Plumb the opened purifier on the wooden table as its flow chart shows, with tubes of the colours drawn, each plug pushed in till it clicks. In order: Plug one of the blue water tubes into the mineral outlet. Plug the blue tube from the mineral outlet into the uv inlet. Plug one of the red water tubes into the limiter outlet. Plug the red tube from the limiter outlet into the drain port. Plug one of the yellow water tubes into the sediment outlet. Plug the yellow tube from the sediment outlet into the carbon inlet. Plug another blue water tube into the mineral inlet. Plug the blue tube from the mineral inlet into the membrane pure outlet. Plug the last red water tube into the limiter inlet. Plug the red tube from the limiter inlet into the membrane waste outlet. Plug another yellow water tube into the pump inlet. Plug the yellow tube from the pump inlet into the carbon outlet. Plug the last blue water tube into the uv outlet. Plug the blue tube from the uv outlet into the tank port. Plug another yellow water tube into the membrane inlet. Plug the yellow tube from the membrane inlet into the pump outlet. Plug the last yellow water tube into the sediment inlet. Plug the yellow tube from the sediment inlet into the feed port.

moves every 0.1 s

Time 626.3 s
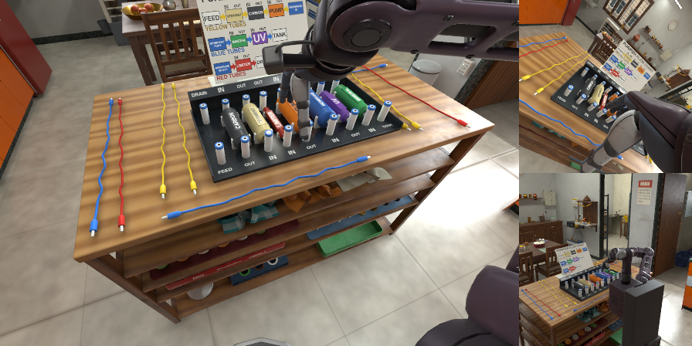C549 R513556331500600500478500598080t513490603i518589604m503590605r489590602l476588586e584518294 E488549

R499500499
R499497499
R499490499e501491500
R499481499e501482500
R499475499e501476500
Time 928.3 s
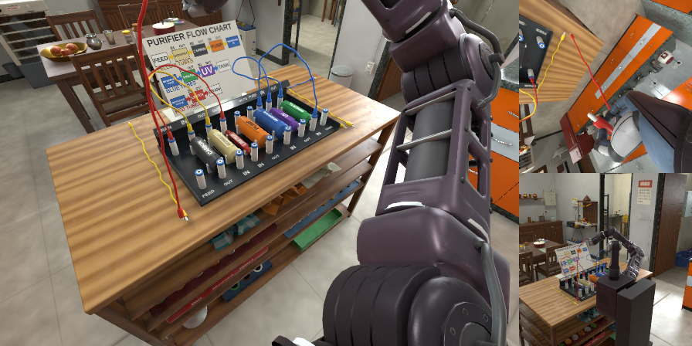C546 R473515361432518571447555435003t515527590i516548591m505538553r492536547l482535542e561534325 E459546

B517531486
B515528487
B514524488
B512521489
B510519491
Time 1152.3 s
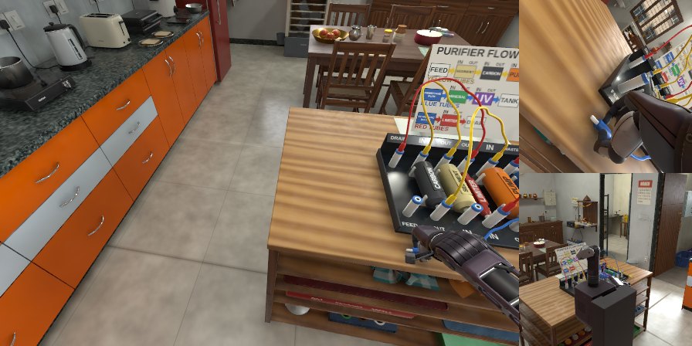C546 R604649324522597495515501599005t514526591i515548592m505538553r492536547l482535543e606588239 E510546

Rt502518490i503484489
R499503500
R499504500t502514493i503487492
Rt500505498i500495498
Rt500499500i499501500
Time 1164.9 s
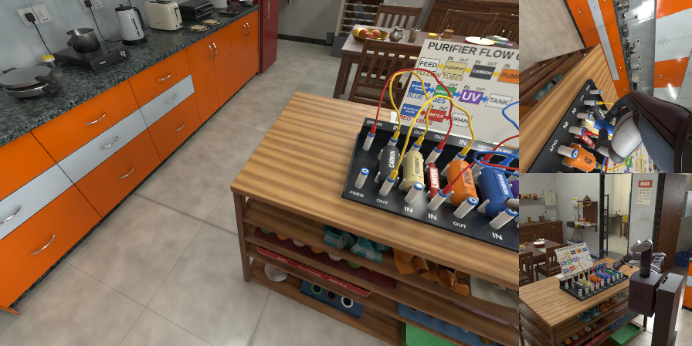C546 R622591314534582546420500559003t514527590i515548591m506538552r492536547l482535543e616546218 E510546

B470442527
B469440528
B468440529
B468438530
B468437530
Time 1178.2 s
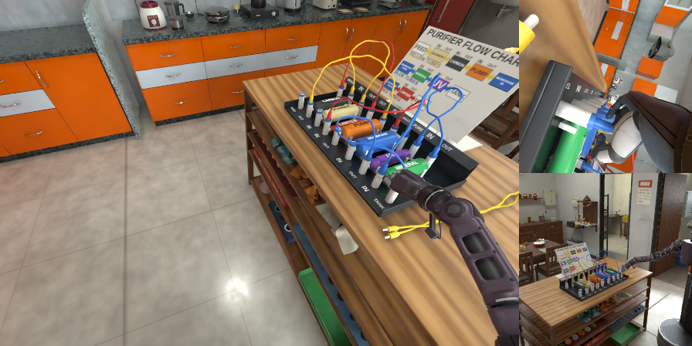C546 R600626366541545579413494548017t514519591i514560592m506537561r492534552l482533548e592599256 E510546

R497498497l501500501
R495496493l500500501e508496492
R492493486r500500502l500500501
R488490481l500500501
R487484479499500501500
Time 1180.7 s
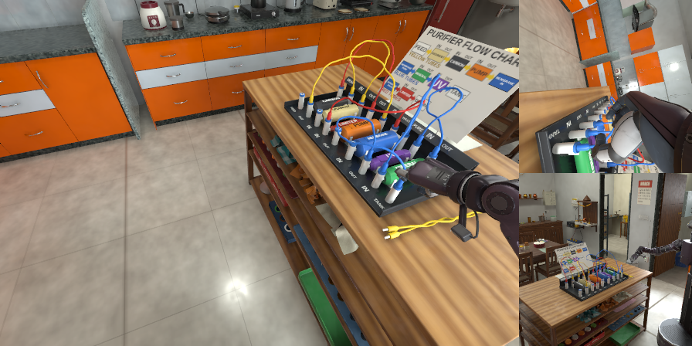C546 R588606343521584550429478567015t514520591i514559591m506537562r492534555l482533550e604589243 E510546

R498515491488508512500
R497515491488508511500
R497515491488508511500
R498515490488508511500
R498515490488509511500
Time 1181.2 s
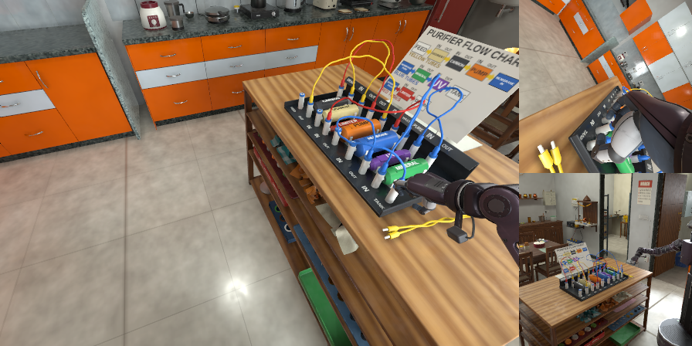C546 R588615337508596528445481581015t514520591i514559591m506537562r492534555l482533550e604590243 E510546

R498516490488510510500
R499518491488510510500
R499524491488510509500
R499530492490509508500
R499535493492508506500
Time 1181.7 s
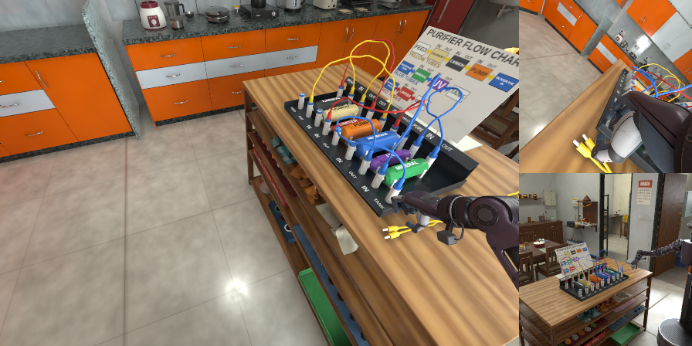C546 R587627332495600508463491592015t514520591i514559591m506537562r492534555l482533550e602593243 E510546

R499537494493506504500
R499533496496503502500
R499527498498502501500
R499518499
R500510500500500500500
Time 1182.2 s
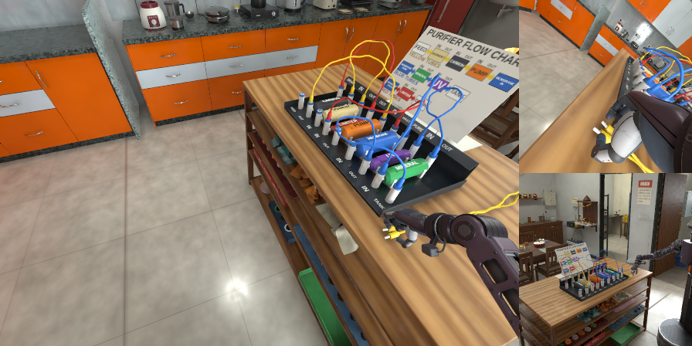C546 R587641331492600502468495594015t514520591i514559591m506537562r492534555l482533550e599598242 E510546

R499504500
hold
hold
hold
R499505500
R498512500
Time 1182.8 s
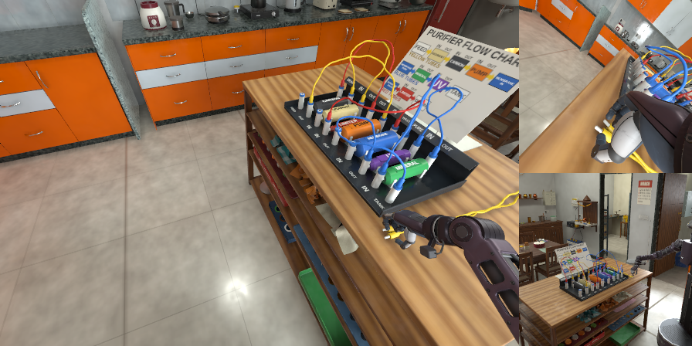C546 R587644331491600503467495594015t514520591i514559591m506537562r492534555l482533550e598599243 E510546

R497516500
R498517499
R500513497
R502507494
R505502492
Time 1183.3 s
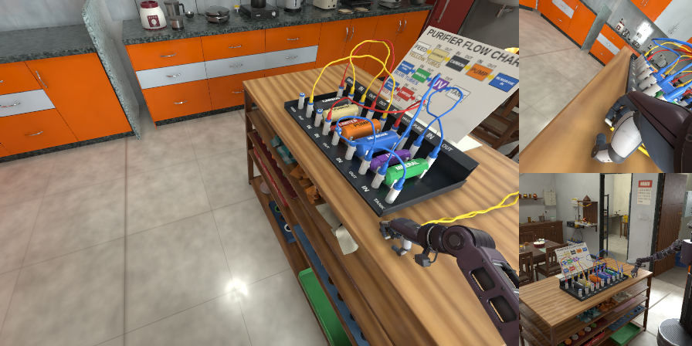C546 R587650330492600503467495594015t514520591i514559591m506537562r492534555l482533550e596601242 E510546

R507500490
R510500489
R512499489
R511500487
R510499486
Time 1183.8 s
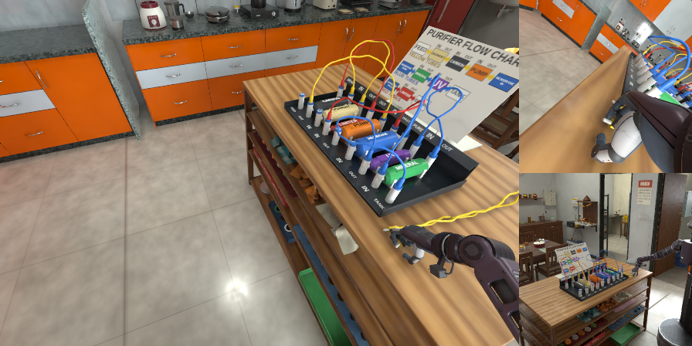C546 R593650324492600503467495594015t514520591i514559591m506537562r492534555l482533550e599600237 E510546

R510500485
R510499485i500499500
R510499485
R508499487
R504494494
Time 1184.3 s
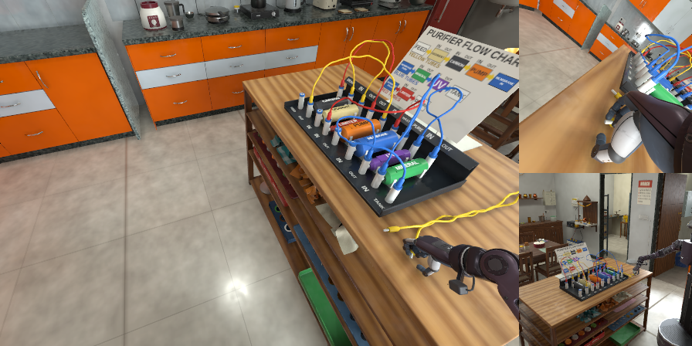C546 R598650317492600503467495594015t514520591i514558591m506537562r492534555l482533550e602597230 E510546

R498489502
R492485511
R487484516
R486486517
R488489514
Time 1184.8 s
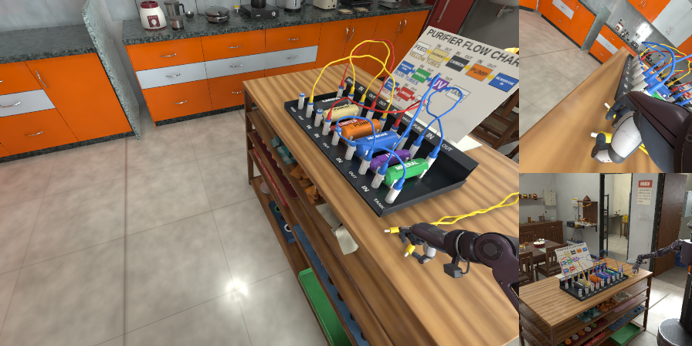C546 R594643323492600503467495594015t514520591i514558591m506537562r492534555l482533550e602596234 E510546

R493493508
R497497503
hold
hold
R502499503500501503500
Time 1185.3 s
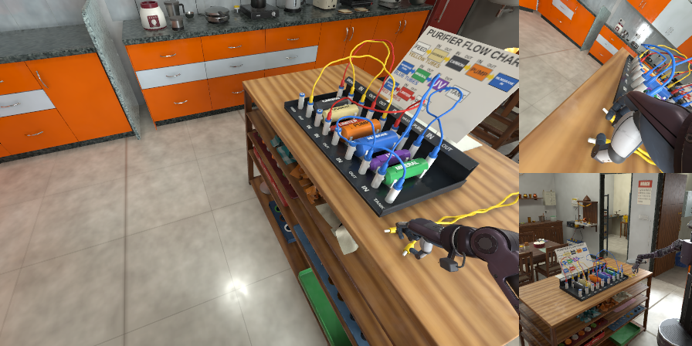C546 R593642324491600503467495594015t514520591i514558591m506537562r492534555l482533550e602596236 E510546

R504499506499503507500
R507499510497504511500
R509500513496505514500
R511500515496506516500
R511500515496506517500
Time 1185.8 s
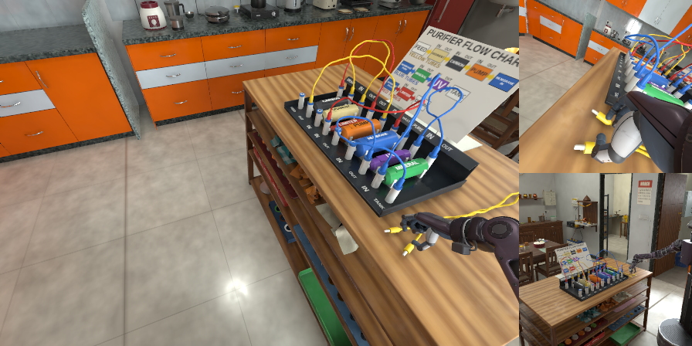C546 R597642330468595499477494597015t514520591i514558591m506537562r492534555l482533550e599597244 E510546

R511499514496505516500
R510499514496505515500
R508500511497505512500
R505500508498504509500
R502499503499502505500
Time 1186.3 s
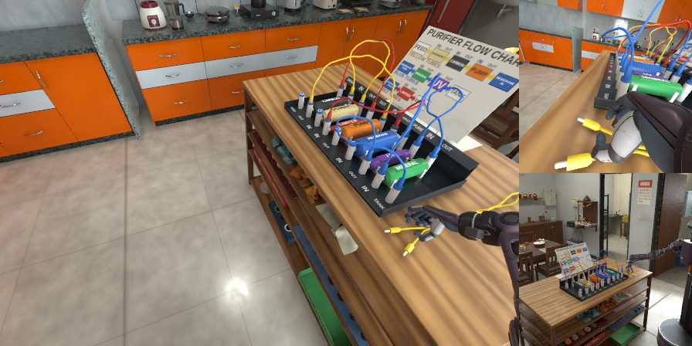C546 R601642336447585497486495599015t514520591i514558591m506537562r492534555l482533550e595594259 E510546

R500499501
hold
hold
R494504499
R490508499
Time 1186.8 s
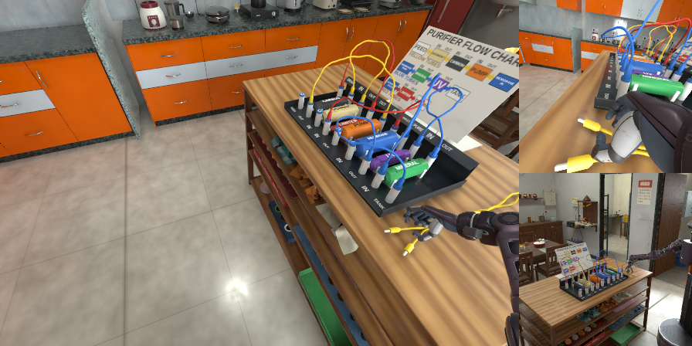C546 R600643336446584497486495599015t514520591i514558591m506537562r492534555l482533550e594594261 E510546

R486512500500499499500
R484514501
R486514502
R491511502
R495508501
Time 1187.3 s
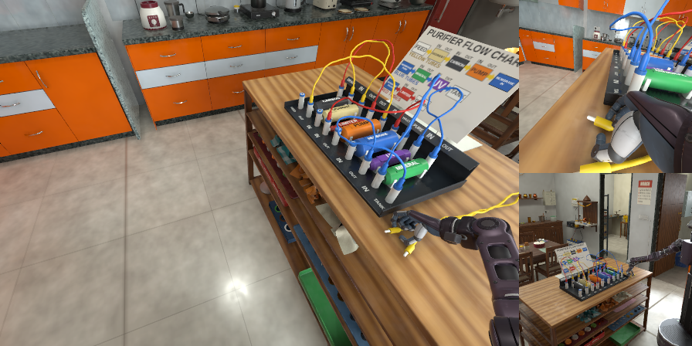C546 R594650337447585496485495599015t514520591i514558591m506537562r492534555l482533550e591598261 E510546

R496505501
hold
hold
R498501499t501505500i501495500
hold
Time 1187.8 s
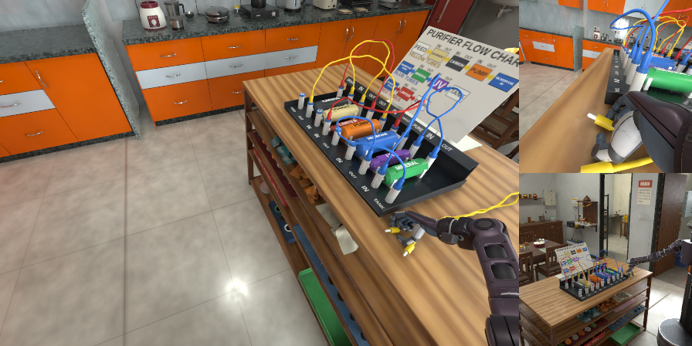C546 R594650338447585497485495599012t514522591i515556592m506536561r492534555l482533550e590598261 E510546

hold
Ri500501500
Rt500502500
hold
Rt500503500
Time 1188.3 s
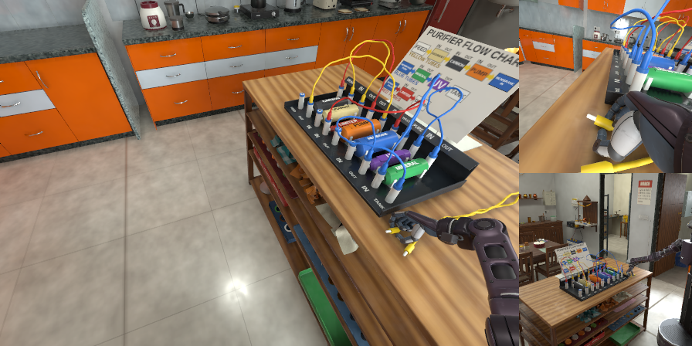C546 R594650338447585497485495599008t515526591i515556592m506536561r492534555l482533550e590598261 E510546

hold
Rt500503500
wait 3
Rt500499500
Rt500501498i501494498m499500500
Rt501509494i502488494m500500498r500500498l500500498
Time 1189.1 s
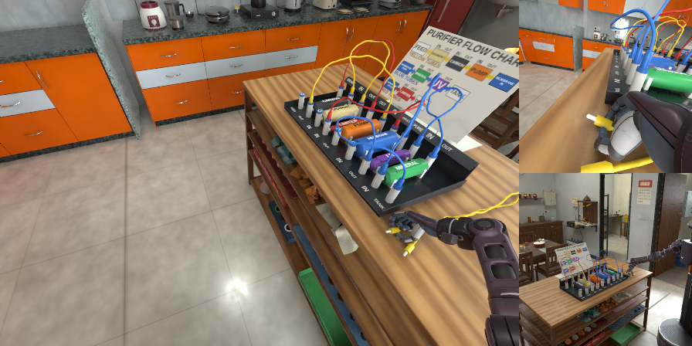C546 R594650338447585497485495599003t515529590i515554591m505536561r492534555l482533550e590598261 E510546

Rt502516490i503482490m500500497
Rt502517490i503482490r500500498l501500498
R499496499i503484491m500500497r500500498l501501498
R499492498t502517490i502484491r500500498
R499486497m500500497r500500498l500500498
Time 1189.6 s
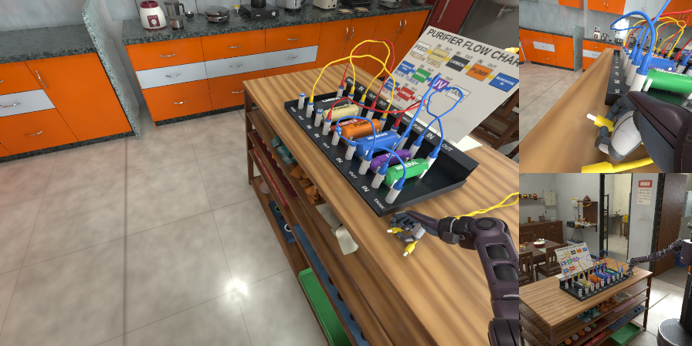C546 R594649337447585496485495599001t515531589i515551590m505537557r492534552l482534546e591598260 E510546

R499481496r500500498l500500498
R500480496
R500482497t502517489m500500498r500500498l500500498
R499489498
hold
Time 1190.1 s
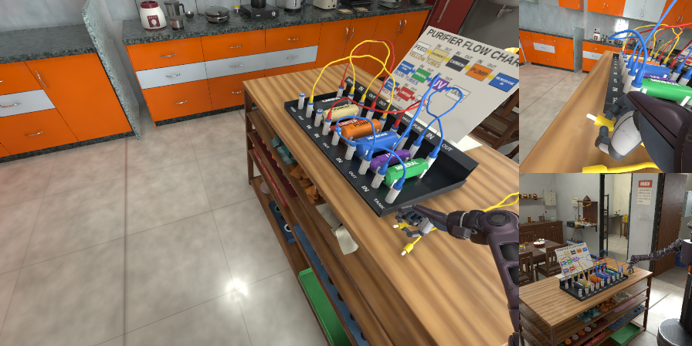C546 R594641336447585496485495599000t515531589i516552590m505537554r492534549l482534544e594597256 E510546

Ri503483490m500501499r500501499l500501499
hold
hold
R498495499501499499500
R497490499502498498500r499501499
